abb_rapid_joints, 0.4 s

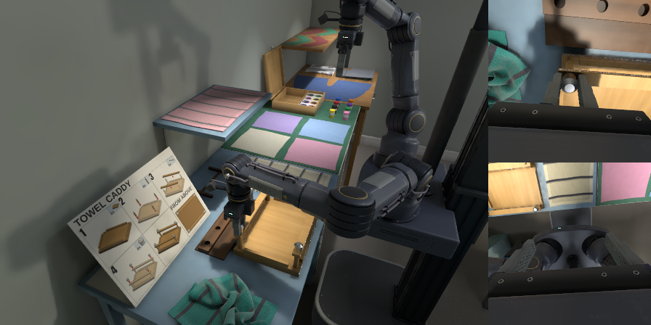R joints -37 20 24 65 -19 114 57, 309 -6 517, 0 0 -100, 0 -100 0, 110. L joints 65 61 76 84 -78 86 15, 485 430 111, 0 0 -100, 0 -100 0, 24. Torso joints 502. Base. Camera 188 1044 794, 35 -76 -54, -91 -42 0
T_ROB_R: MoveAbsJ [-37.5,19.7,24.2,65.4,-18.9,113.6,56.6], vmax, fine, tool0;
T_ROB_R: g_MoveTo 110.0;
T_ROB_L: MoveAbsJ [65.0,60.6,76.1,83.9,-78.4,86.0,15.0], vmax, fine, tool0;
T_ROB_L: g_MoveTo 24.4;
Set_torso [502.2];
Set_base [0.0,0.0,0.0];

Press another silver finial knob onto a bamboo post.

T_ROB_R: MoveAbsJ [-37.5,19.6,24.2,65.4,-18.8,113.6,56.7], vmax, fine, tool0;
T_ROB_L: MoveAbsJ [65.5,61.0,77.6,84.0,-78.9,87.2,15.1], vmax, fine, tool0;
T_ROB_L: g_MoveTo 0.0;
